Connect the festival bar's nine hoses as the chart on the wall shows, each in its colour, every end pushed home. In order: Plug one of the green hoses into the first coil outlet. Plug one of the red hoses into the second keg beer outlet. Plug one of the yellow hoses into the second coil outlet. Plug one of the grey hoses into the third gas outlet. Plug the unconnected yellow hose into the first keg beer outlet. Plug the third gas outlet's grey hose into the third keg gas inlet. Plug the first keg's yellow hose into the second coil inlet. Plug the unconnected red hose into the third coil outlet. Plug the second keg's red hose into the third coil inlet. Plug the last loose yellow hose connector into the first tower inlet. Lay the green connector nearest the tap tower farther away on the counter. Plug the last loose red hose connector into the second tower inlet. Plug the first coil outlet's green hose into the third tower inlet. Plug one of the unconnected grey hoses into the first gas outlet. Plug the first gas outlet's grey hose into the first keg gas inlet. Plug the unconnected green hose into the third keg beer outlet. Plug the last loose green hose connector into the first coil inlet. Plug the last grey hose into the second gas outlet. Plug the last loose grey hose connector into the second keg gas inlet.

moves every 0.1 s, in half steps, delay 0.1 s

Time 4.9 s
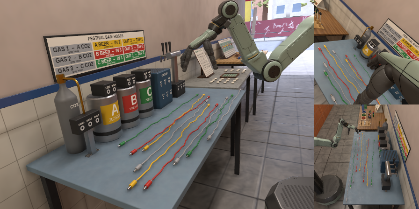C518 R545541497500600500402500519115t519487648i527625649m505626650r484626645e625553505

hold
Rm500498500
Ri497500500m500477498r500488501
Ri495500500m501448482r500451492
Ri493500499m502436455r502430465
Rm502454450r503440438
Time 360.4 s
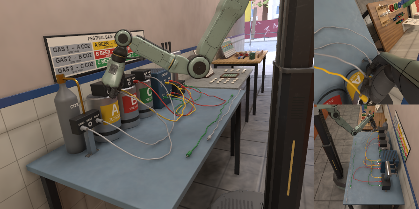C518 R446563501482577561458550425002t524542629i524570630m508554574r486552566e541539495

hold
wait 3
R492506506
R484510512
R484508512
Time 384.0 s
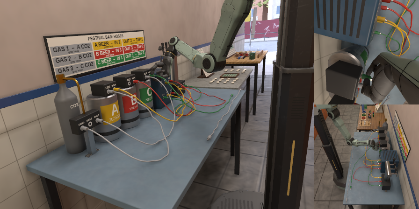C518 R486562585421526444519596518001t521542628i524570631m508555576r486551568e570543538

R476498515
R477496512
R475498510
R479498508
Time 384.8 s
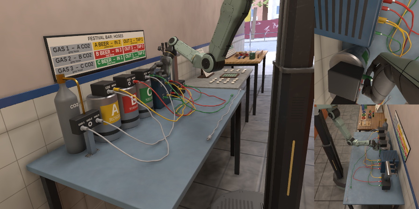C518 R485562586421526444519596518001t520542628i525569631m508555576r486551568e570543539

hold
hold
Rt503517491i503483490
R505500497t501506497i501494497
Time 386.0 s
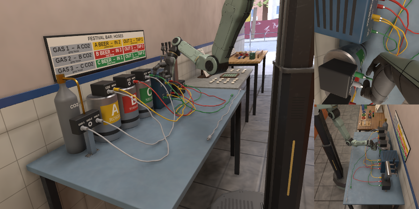C518 R491563582421526444519596519009t521536628i524575630m508554578r486551569e573545535

Rm500499508r500498508
Rm500500506
R500500500t500501500i500498500m500500504r500500504
R502502499t500504500i500495500
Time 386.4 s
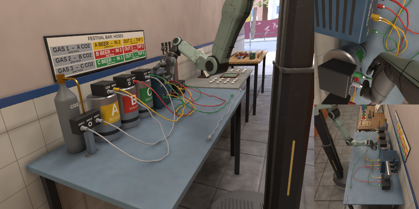C518 R491563582422526444519596519009t522536629i524577631m508552588r486548578e574545534

Rr500500501
R503502500i500495500
R503500500t500502500i500495500
Ri500495500
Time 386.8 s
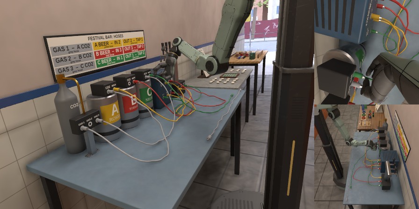C518 R491563582422526444519596519002t522540629i524571631m508552589r486548580e574545534

R499500498t500503500i500495500
R497500500t500504500i500495500
R497500502t500504500i501495500
R495500503t500504500i501495499
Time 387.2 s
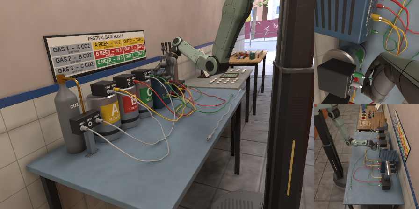C518 R491563582422526444519596519000t522543629i525566631m508552589r486548580e574545534

R492498503t500505499i501494498
R486498505t501501499i500498499
R482498506t501505497i501494496m500500499r500500498
R478496511t502510495i502489494m500500496r500500496
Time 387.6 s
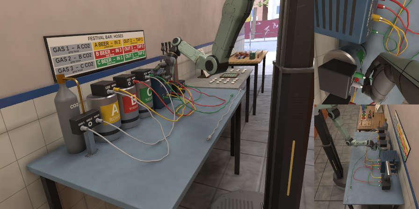C518 R490563582422526444519596518000t520544629i525565632m508552589r486548580e573545535

R477496516t504512494i503487492
R474498516m500500496r500500496
R472498513t506511496m500500496r500500497
Rm500500496r500500497
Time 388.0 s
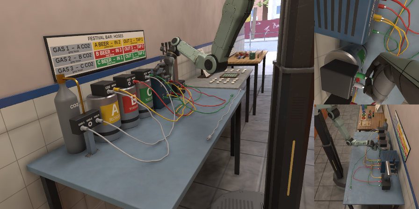C518 R489563583422526444519596518000t517546626i525565631m508552585r486548575e572544536

R475498513m500500496r500501497
Rm500500496r500501497
hold
Rm500500498r500501497
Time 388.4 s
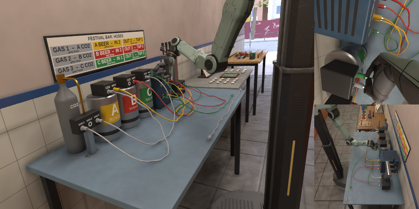C518 R489563583421526444519596518000t516546626i525565631m508552579r486549571e572544536

R480498510t507507498i502490495r500500499
R489498505t506500501i501500498m500500505r500499504
R494498502t504493502i499508499r500499509
R500500497t504491502i499510499m500500507r500499509
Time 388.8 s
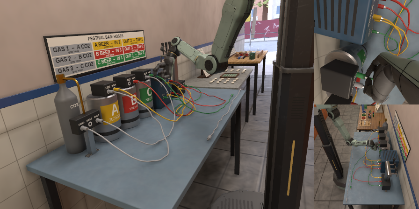C518 R489563583421526445519596518000t517545626i525567631m508552581r487549572e572545536

R505500497t505491502i498510500m500500507
R508498497t502495501i499505501
R509496499t501499501
R508498501t500501500i500499500
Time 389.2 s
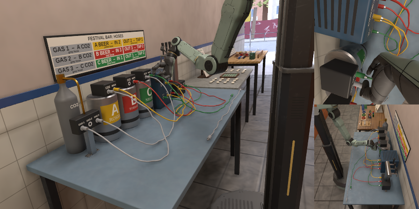C518 R490563582421526444519596519009t522536629i523577630m508552589r487548579e573545535

R512498506
R515496511i500499500
R524500517501502502500
R535510524503502505500
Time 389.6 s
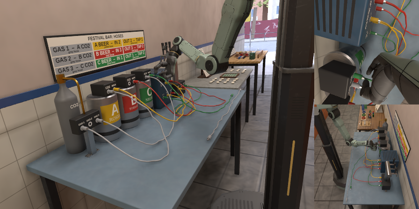C518 R493562584421526444519596519008t522537629i523576631m508552589r487548580e574545536

R542522531510510503500
R548534540516524498500
R556540541519534492500
R563538541519540489500
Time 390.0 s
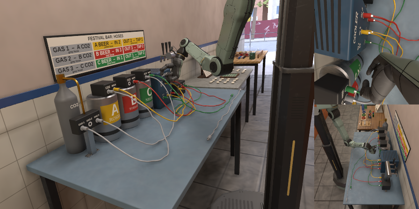C518 R502568593415530456521595525008t522537629i523576631m508552589r487548580e579547532

R572532539516542488500
R578528537514542485500
R584524538512542482500
R587520536510542483500
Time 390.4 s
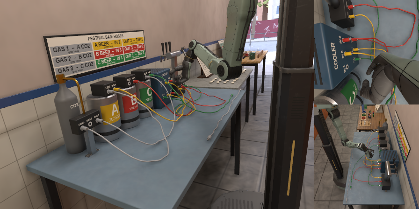C518 R519575603410543487538589526008t522537629i523576631m508552589r487548580e586551522

R592514535507540483500
R595510533503540480500
R598506534501538477500
R598504534500536476500
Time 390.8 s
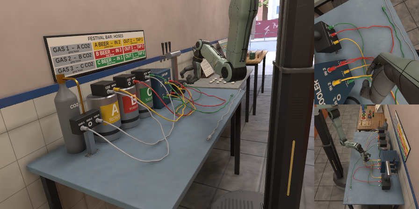C518 R539579612417554515556581516008t522537629i523576631m508552589r487548580e590552516

R598502534499534474500
R599500532497534472500
R599498532496532471500
R601498531495530469500
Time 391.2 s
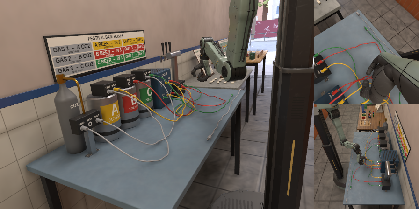C518 R562580620435569533572569499008t522537629i523576631m508552589r487548580e590552518

R599498532494530467500
R599498532494530467500
R596496532493526466500
R598496531493526463500
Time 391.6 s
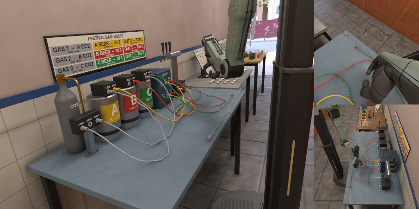C518 R585580627460582541584550479008t522537629i523576631m508552589r487548580e591550526

R596498532495524462500
R595502533495524462500
R592504535495524459500
R588508538495522459500
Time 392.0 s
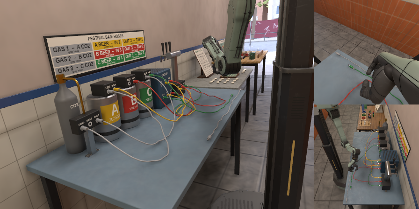C518 R608581634491591541589525462008t522537629i523576631m508552589r487548580e591547535

R577514536498518462500
R564518531498516467500
R547522525498510477500
R533524523501504487500
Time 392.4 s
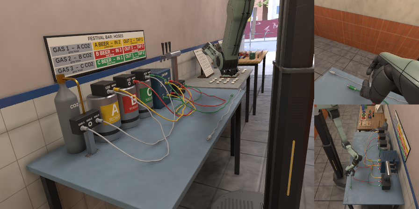C518 R625584641519591537587502451008t522537629i523576631m508552589r487548580e591543545

R519520516501502494500
R509514509
R502506503
R498502501
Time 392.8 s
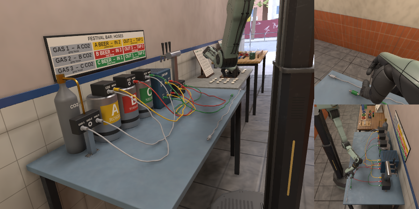C518 R629588644523590537586498450008t522537629i523576631m508552589r487548580e591541549

R498500501
hold
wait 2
R500506500
R500518500e499518498
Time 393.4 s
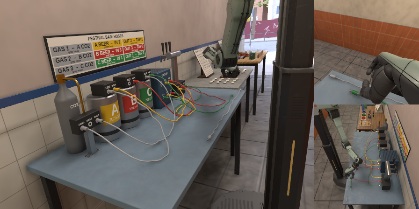C518 R628588644523590537586498450008t522537629i523576631m508552589r487548580e591541549

R500532500e499536498
R500546500e499544498
R500554500e499542498
R500548500e499542498
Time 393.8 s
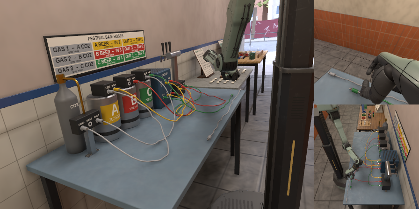C518 R629595644523590537586498450008t522537629i523576631m508552589r487548580e591547549

R499540498e499542498
R499538498e499542498
R500542500e500542500
R500542500e500542500
